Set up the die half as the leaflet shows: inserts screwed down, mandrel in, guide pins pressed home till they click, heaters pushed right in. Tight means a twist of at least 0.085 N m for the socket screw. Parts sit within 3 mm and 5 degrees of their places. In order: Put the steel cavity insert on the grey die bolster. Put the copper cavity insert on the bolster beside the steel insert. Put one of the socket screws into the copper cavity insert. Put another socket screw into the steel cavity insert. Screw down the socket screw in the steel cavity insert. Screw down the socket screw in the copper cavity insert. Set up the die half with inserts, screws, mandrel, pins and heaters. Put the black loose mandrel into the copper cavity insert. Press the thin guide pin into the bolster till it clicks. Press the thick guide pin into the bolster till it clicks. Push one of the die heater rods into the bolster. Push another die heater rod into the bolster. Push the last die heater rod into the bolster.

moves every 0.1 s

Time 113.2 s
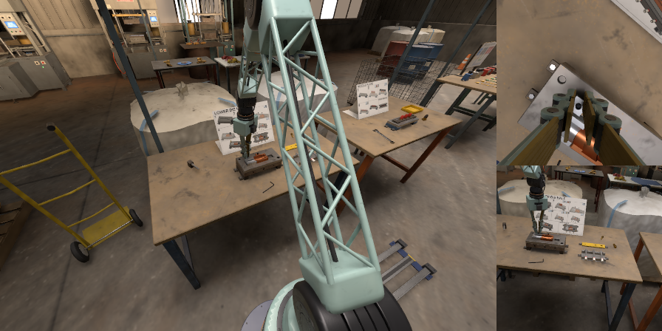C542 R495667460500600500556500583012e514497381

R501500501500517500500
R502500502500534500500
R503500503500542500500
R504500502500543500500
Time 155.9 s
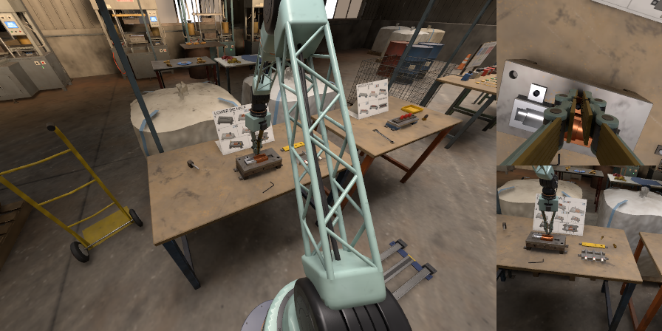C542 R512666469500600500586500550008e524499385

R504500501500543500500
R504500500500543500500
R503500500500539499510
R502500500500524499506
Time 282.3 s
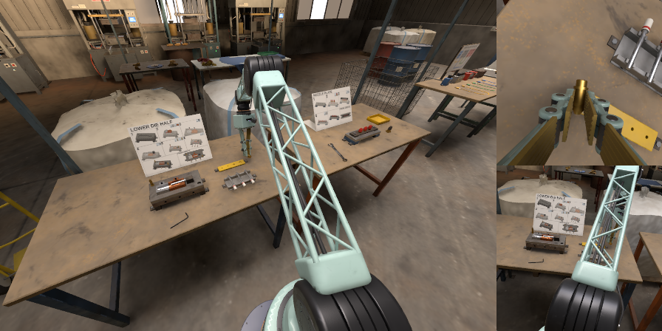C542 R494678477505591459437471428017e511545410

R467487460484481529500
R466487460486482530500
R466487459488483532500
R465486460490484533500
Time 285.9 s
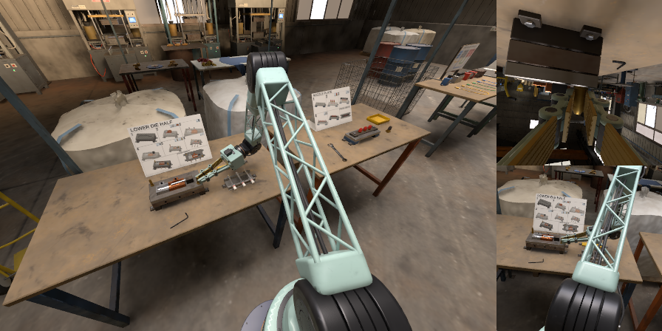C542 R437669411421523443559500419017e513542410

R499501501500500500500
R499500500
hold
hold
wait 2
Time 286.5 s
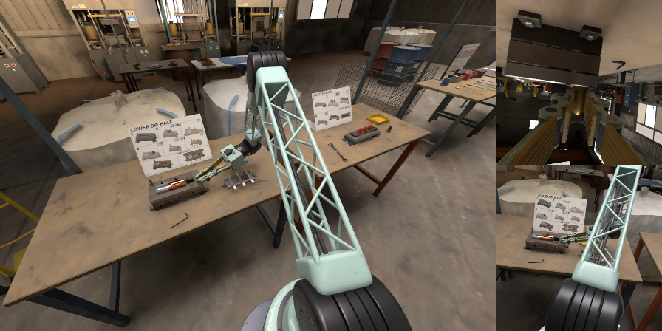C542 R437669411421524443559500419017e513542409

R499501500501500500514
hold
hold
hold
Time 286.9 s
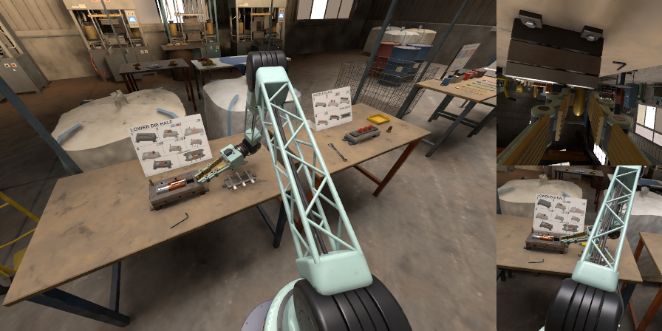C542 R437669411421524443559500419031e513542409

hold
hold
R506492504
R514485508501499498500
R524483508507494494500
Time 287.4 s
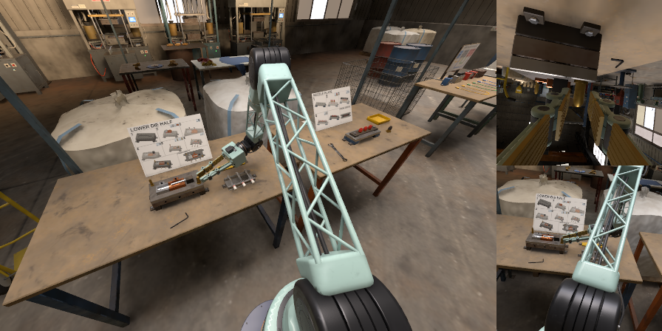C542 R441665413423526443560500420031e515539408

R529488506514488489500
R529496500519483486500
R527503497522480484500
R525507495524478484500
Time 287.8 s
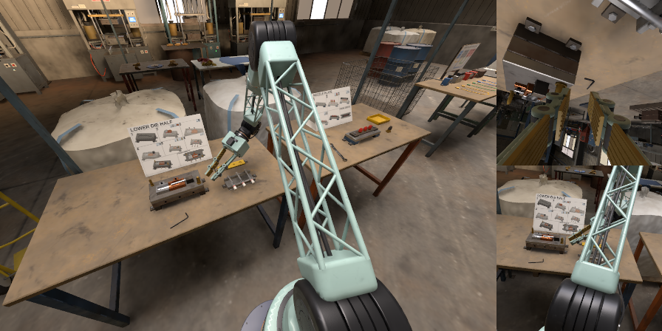C542 R453664413443555438577508436031e515523400

R525506495525476485500
R525506495526475487500
R525506496526474489500
R525505496526474490500
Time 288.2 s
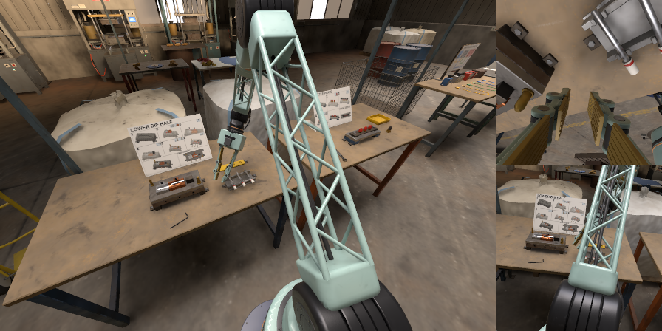C542 R463667411472581449594514470031e507506387

R524505496525474491500
R524505496525473492500
R523505496525472493500
R523504495524472494500
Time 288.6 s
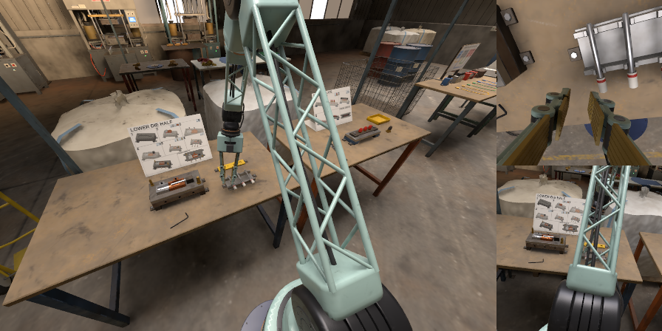C542 R473669409492596473599511510031e502492373

R523505496523473495500
R520509496521475497500
R516513496517479498500
R509516497510487498500
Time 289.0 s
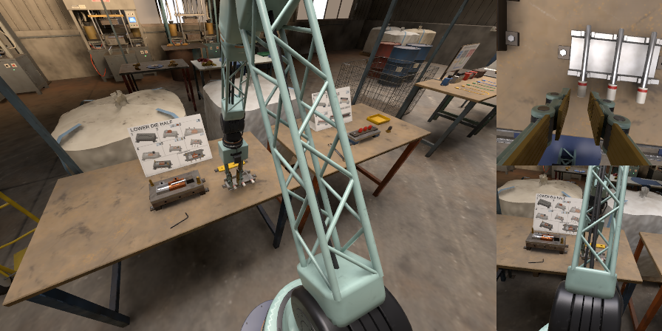C542 R481674408499600498590502543031e501483363

R503516499
R500511500501499499500
hold
hold
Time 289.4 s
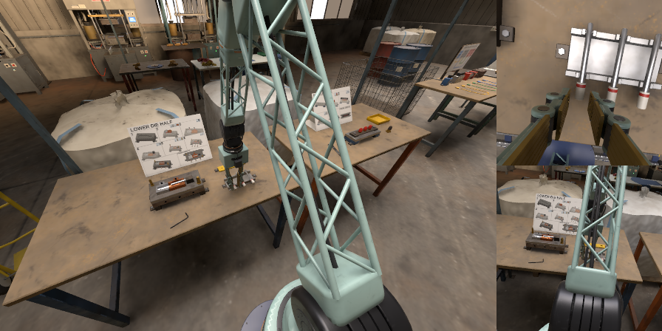C542 R481677408499600500590501545031e500485364

hold
R500507499500500499497
R500514499500501499500
R499517500500501500500
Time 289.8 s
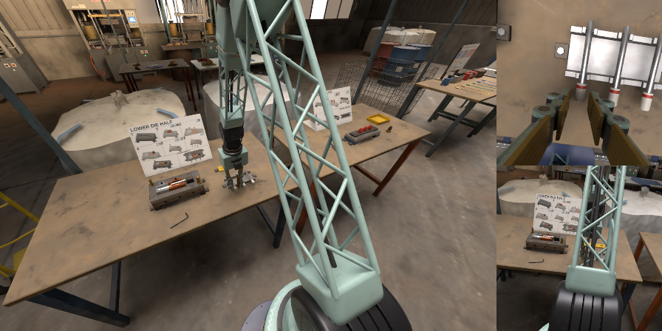C542 R481681407500600500590500544028e499487366

R500513500
R500508500
hold
hold
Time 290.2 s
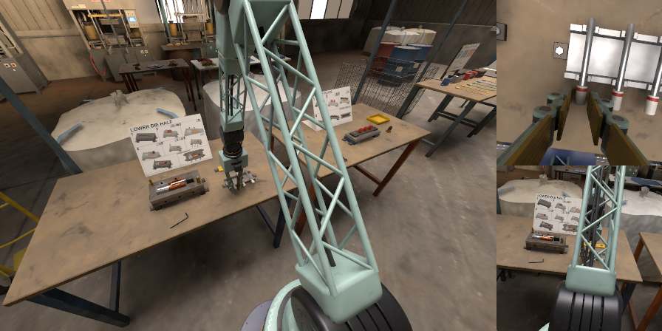C542 R481684408500600500590500544028e497489369

R500500500500500500472
hold
hold
hold
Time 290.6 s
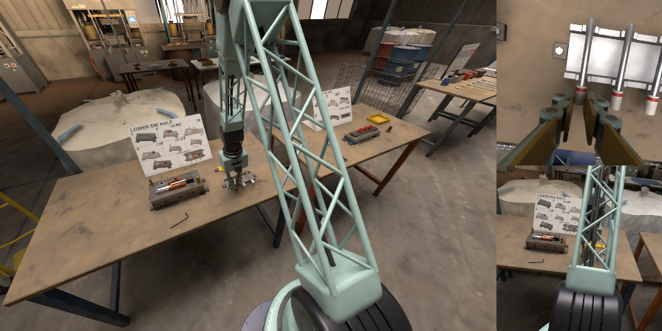C542 R481684408500600500590500544015e497490369

hold
hold
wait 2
R498490496
R495481490
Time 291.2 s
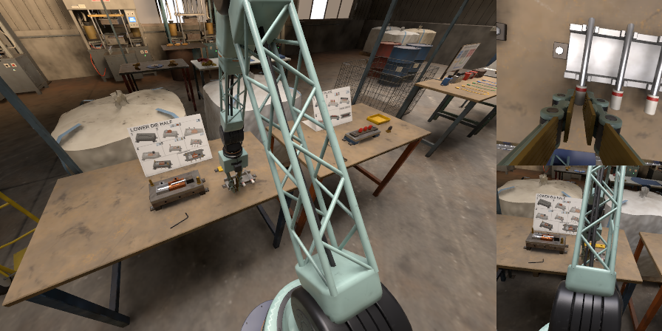C542 R481683407500600500590500543014e497489367

R487483474
R481493460
R476500451
R475500448
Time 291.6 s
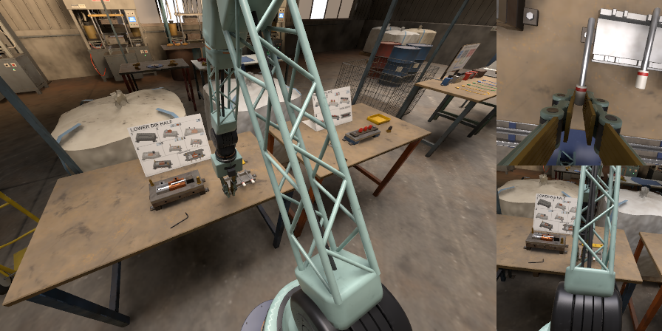C542 R474679393500600501590499544014e491483358

R472501449
R470501451
R465500455
R461501460
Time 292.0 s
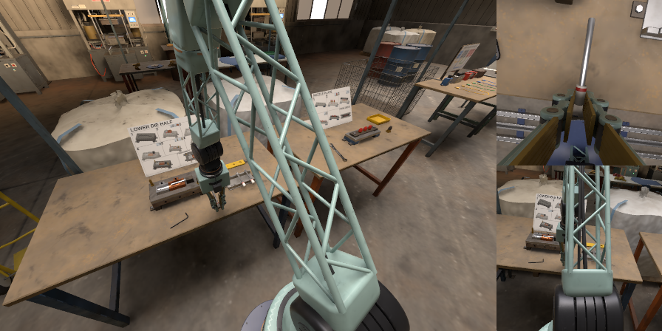C542 R461679372501600502590499544014e478480347

R456501464
R451501470
R447501477
R444501482
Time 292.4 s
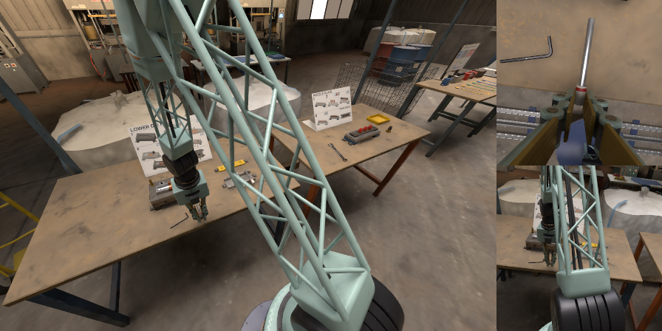C542 R442679359502600501590498544014e464481336

R443501486
R443501488
R446501490
R452501492
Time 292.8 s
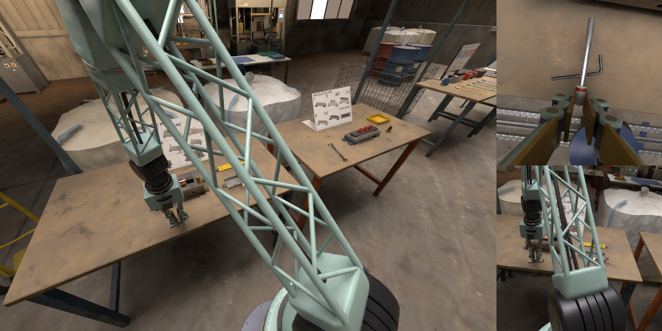C542 R419680354502600500590498544014e452485328

R465502499
R479503504
R490502505
hold
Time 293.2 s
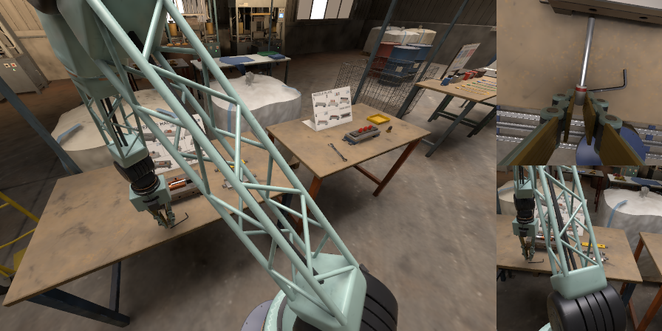C542 R409681354501600499590499544014e447488327

hold
R500500501
hold
hold
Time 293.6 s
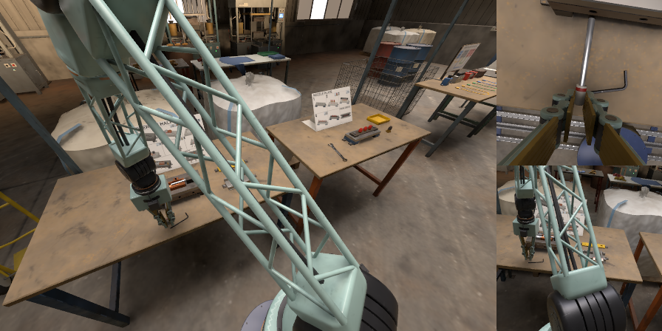C542 R409681354500600500590500544014e448488327

R499500503
R498499505
R497499506
R497499507
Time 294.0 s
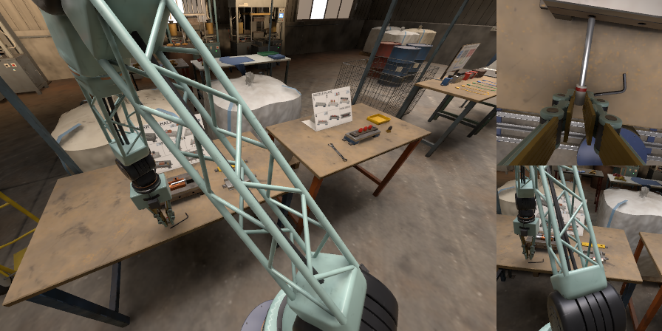C542 R408680356500600499590500544014e448488328

R495500511
R492500516
R489500523
R486499529501500500500
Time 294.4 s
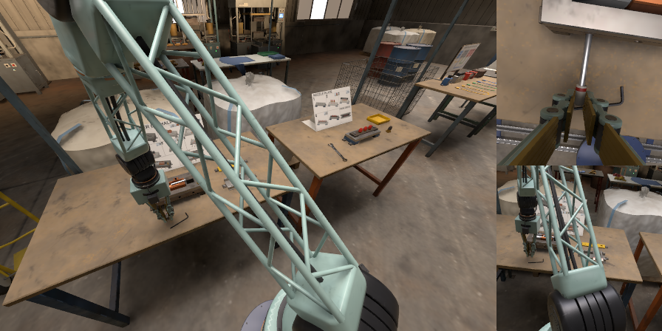C542 R405680362500600499590500544014e447491331

R485500531
R486500530
R488500524
R491500518
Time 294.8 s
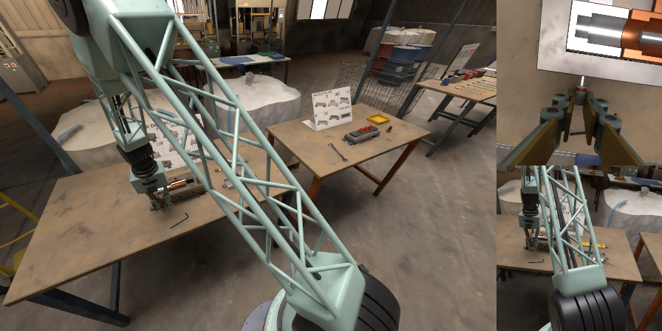C542 R399680374501600499590500544014e446495337

R494500512
R496500510
R498500504
R499500501
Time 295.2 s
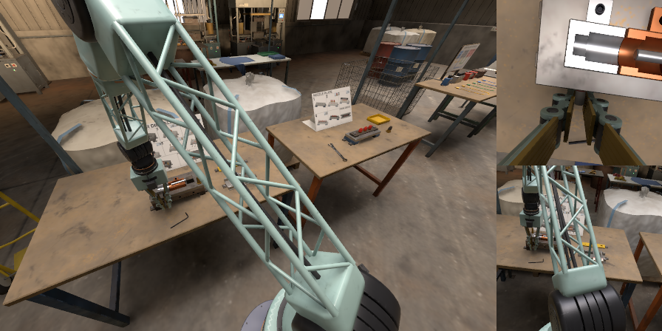C542 R398681378501600499590500544014e446496338

hold
hold
R500500500
hold
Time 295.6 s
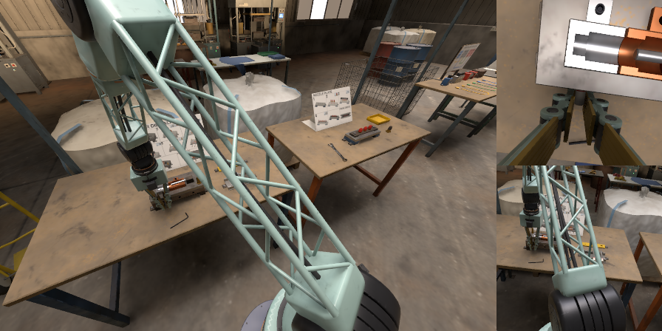C542 R398681377500600500590500544014e446496338

hold
hold
R500500500500500500514
hold
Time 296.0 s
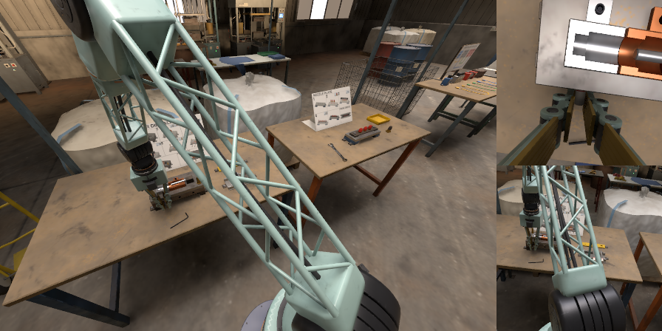C542 R398681377500600500590500544014e446496338

hold
hold
hold
hold
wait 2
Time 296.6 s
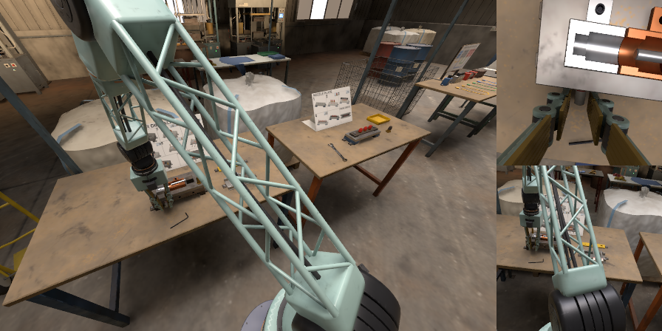C542 R398681377500600500590500544029e446496338

R500489501
R501476502
R506462504
R514459506500500500504
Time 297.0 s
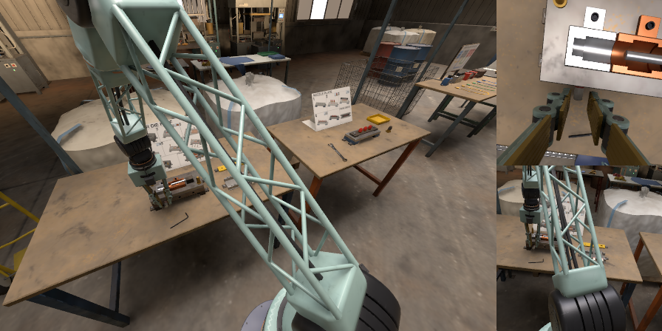C542 R398672378500600500590500544029e451490335

R529467510
R542480515
R549495519
R552503519
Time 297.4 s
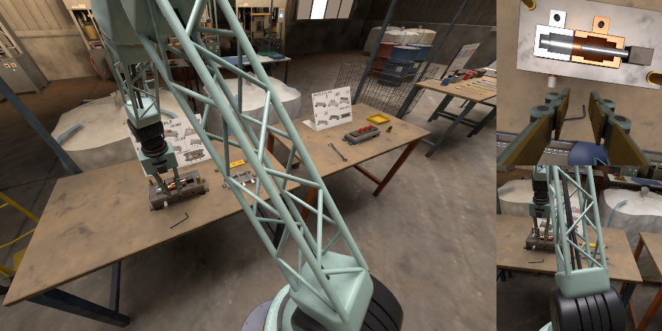C542 R414662384499600500590501544033e464482336

R552506519
R552506519
R552506519
R552506519
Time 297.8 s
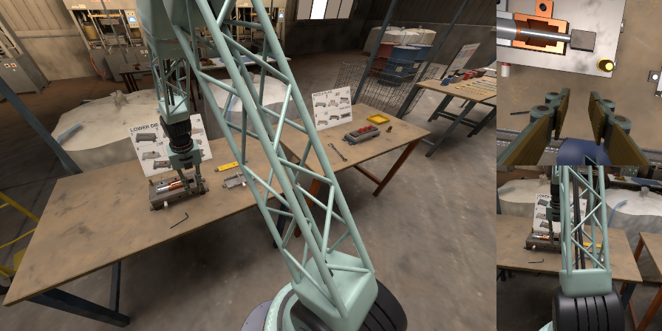C542 R435665392499600500590501544033e475480344

R552506519
R551506519
R552506519
R552506520
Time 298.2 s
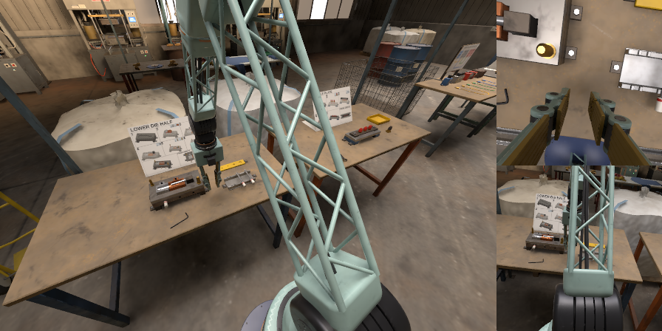C542 R457667400499600500590502544033e488479351

R552506519
R552506518
R552506519
R550506519501499498500
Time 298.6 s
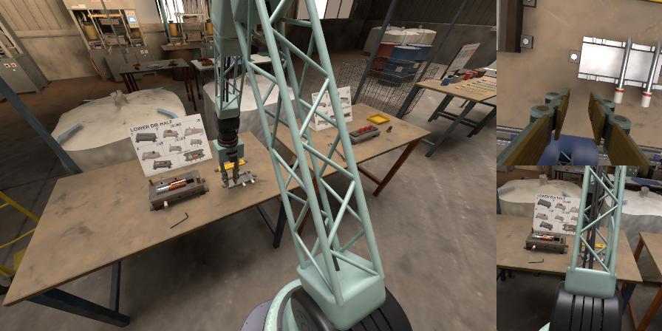C542 R479669408498600499590502544033e501480359

R545510517
R536514513
R521518508
R508517504
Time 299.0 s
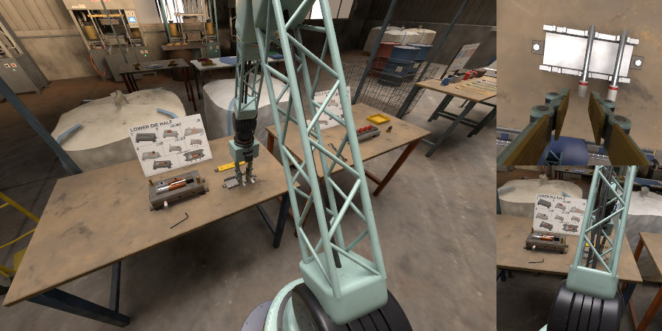C542 R493675413498600499589502545033e509483366

R501511501
hold
hold
hold
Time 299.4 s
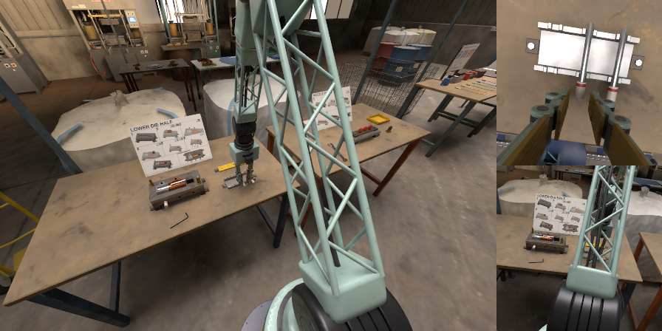C542 R494677414500600500589500545033e508485368

R500508500500501500496
R500515501
R500517501
R500512500
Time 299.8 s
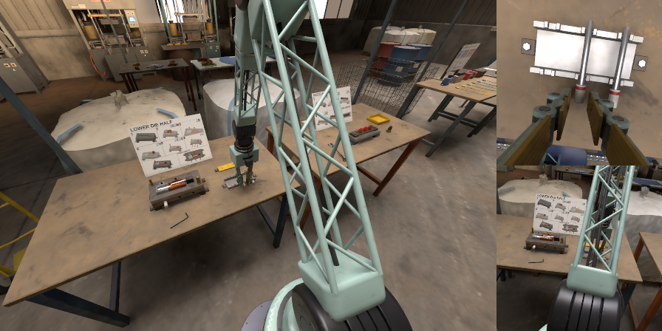C542 R494682414500600500590500544029e507488371

R500507500
R499504501
hold
hold
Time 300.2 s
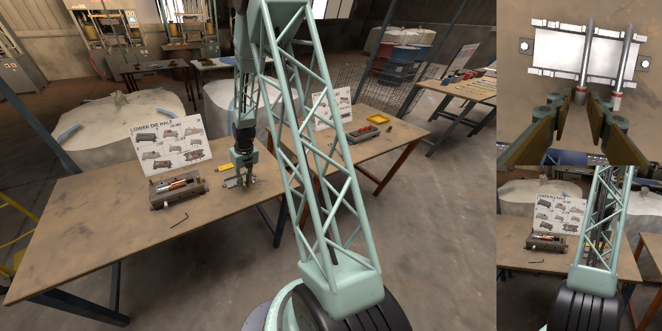C542 R494684414500600500590500544029e507490372

R500500499500500500472
hold
R500500500
hold
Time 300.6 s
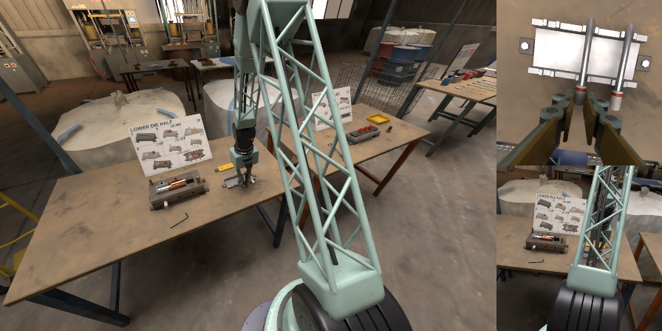C542 R494684414500600500590500544015e507490372

hold
hold
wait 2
R499490497
R496482491
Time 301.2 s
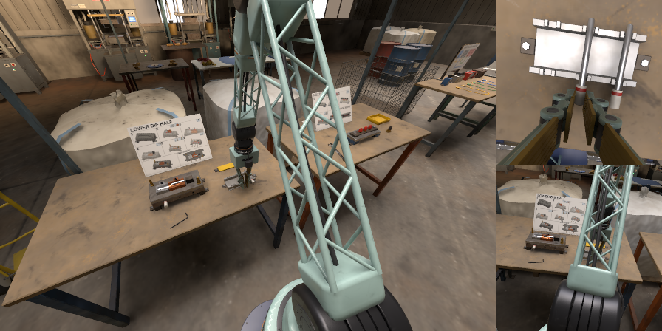C542 R493682413500600500590500544014e507489371

R488483475
R481494461
R476500453
R476500451
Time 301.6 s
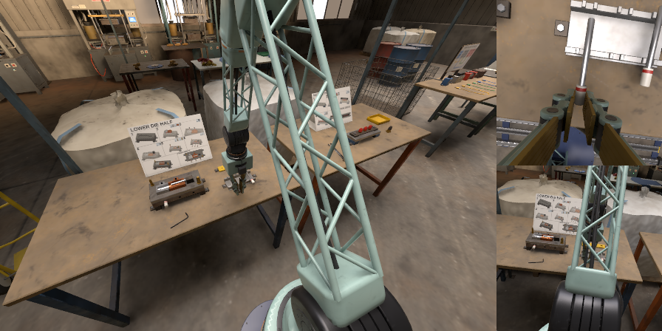C542 R485679397501600502590499544014e501483363

R475500451
R473500451
R468501454
R463501458
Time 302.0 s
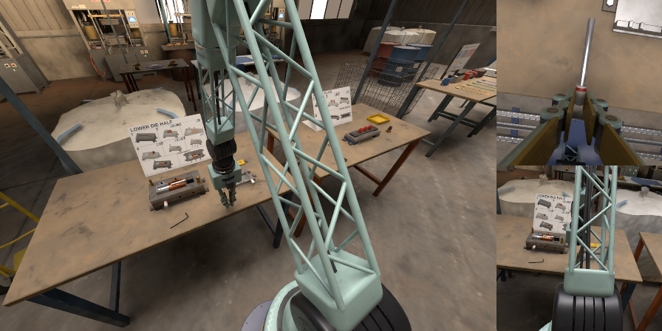C542 R473679377501600502590499544014e489480353

R458501464
R454501470
R450501477
R446501482
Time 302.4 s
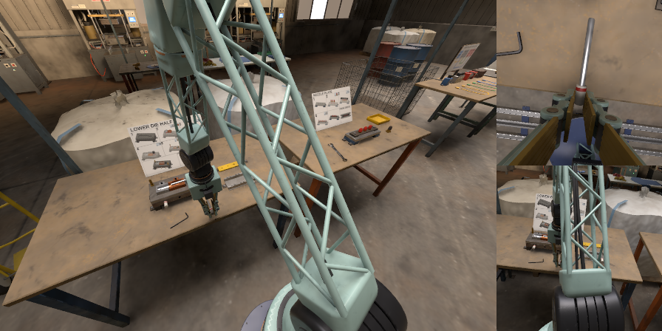C542 R454679365502600501590498544014e474480343

R445501487
R445501490
R448501492
R454501493
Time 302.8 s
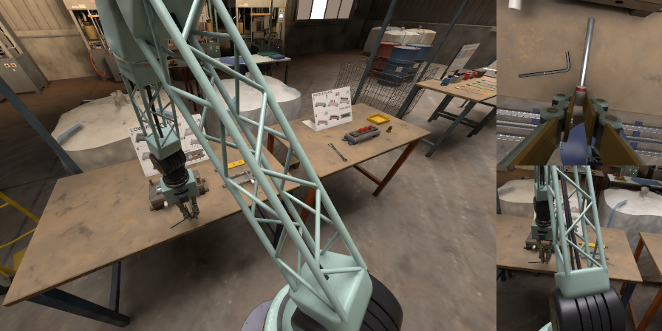C542 R432680361502600500590498544014e461483336

R466502499
R479503504
R491502505
hold
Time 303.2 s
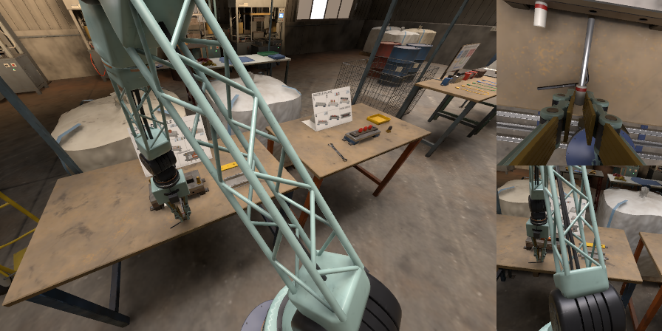C542 R425681362501600500590500544014e456486334

hold
hold
R498499503500501500500
R497499505
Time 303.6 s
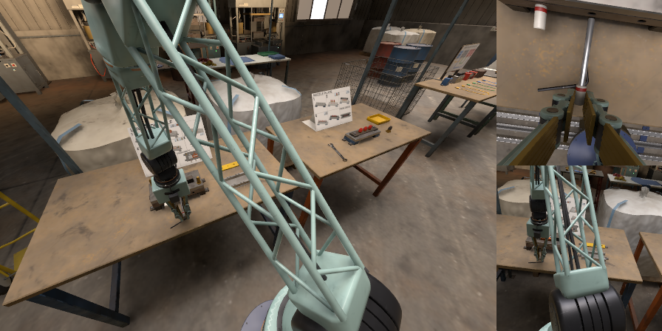C542 R424680363500600500590500543014e457486335

R497499506
R497500507
R495499511
R492500516
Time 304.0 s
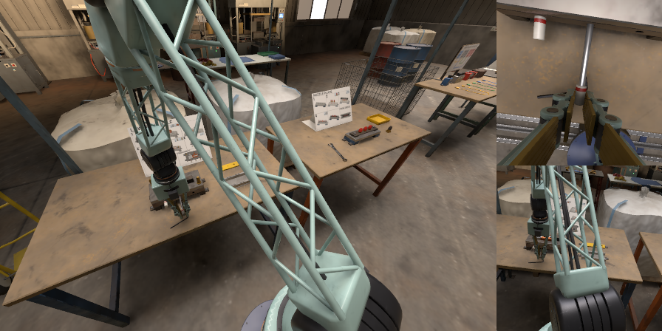C542 R422680366500600499590500543014e457486336

R489500523501501500500
R486500529
R485500532
R485500531
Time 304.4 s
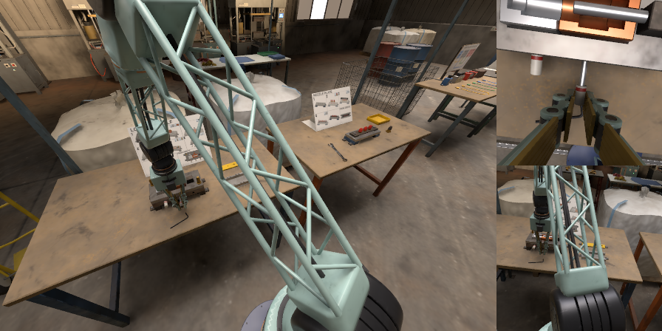C542 R417680378501600499590500543014e456490341

R489500524
R492500518
R495500512
R495500510
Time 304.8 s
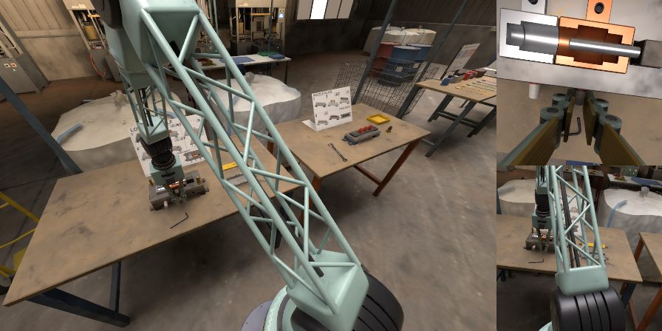C542 R413680385501600499590500543014e455493344

R498499504
R499500502
R499499501
hold
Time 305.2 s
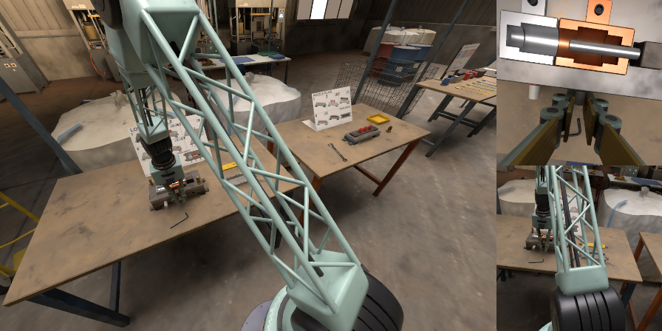C542 R413680385500600500590500543014e455493344

hold
R500500500
hold
hold
